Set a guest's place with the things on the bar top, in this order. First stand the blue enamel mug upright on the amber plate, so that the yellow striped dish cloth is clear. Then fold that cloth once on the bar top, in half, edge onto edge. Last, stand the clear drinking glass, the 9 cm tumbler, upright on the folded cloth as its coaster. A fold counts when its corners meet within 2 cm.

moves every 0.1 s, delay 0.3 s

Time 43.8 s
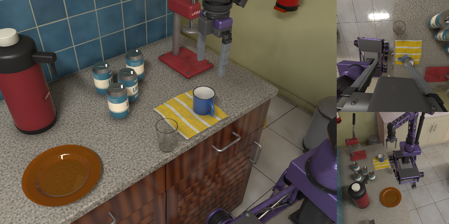C541 R529614428501600500448500586080e611558400

hold
R500502502500502501500
R501506505500506503494
R503509509501510505500
R504512511502513506500
R503514513502515507500
R503515514501516507493
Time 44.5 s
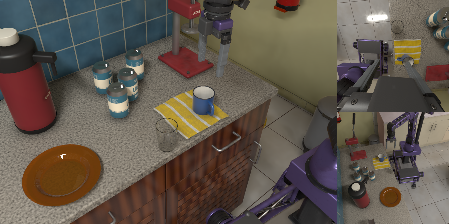C541 R529617430497600501455498589074e614558400

R504515515501516507500
R504515515501516508500
R504515514502516508500
R504515514502516507493
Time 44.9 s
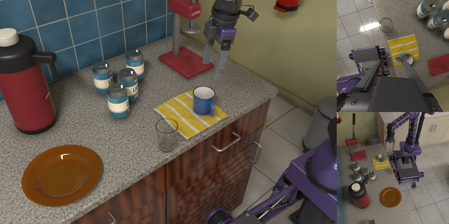C541 R531623436487599505478492597067e620558399

R504515515502516507500
R504515515501516508500
R504514514501516508500
R504514515502516507492
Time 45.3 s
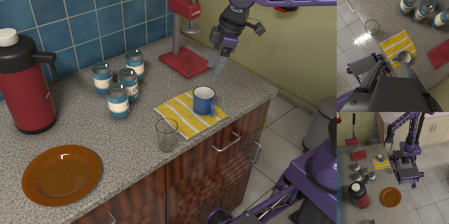C541 R533630442478597512503489599060e625558397

R504515515502516507500
R504515515501516508500
R505514515501516507500
R505514515502516507493
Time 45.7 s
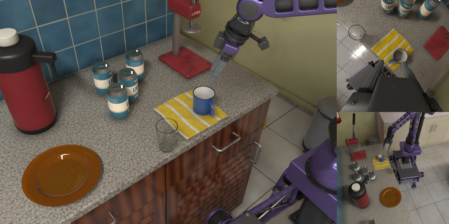C541 R534636449471594520528488595052e629558396

R504514515502516507500
R505514515502516508500
R505515514502516508500
R506515514501516507500
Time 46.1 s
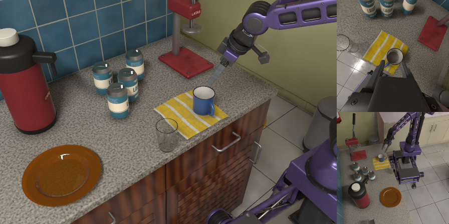C541 R536643456466589531554491584045e630558395

R505515515501515507500
R505514515501515507491
R504511512501513506500
R503508509501509504500
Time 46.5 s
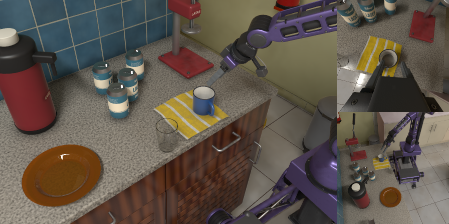C541 R538649462465585539570496571045e628558395

R502505504501505502500
hold
hold
hold
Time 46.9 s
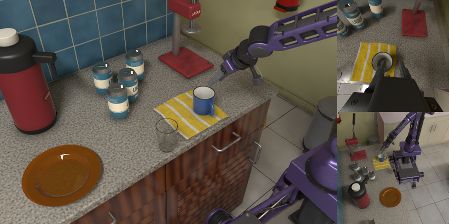C541 R540653466466582546580500560036e626558395

R497511502
R494521503
R493527505
R495526506
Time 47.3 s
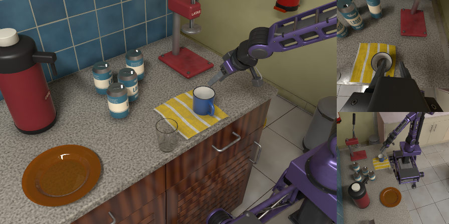C541 R539654466466582546580500560036e625558396

R495524505
R496519504
R498511502
R500504501
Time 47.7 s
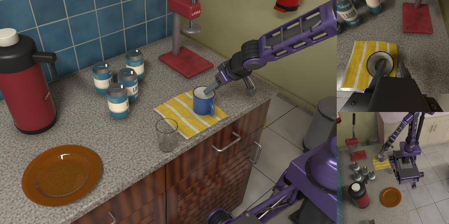C541 R537665468466582546580500560036e615558401

hold
R500500500500500500464
hold
hold
